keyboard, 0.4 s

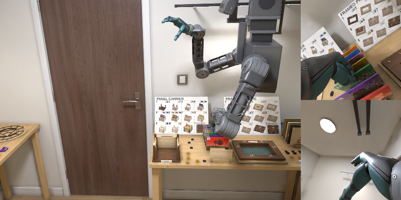R 113 158 1579, -70 34 -63, -48 -88 5, 96, tips 15 -12 123, 21 106 124, 4 106 125, -13 107 122. L 441 883 1680, -1 100 1, -6 1 -100, 4, tips 15 -38 124, 21 -57 125, 4 -57 125, -13 -57 121. Base. Camera 992, -1 35 94, 100 3 0

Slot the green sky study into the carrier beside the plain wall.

L> x4 thumb 0 -1 0 index 0 3 0 middle 0 5 0 ring 0 3 0
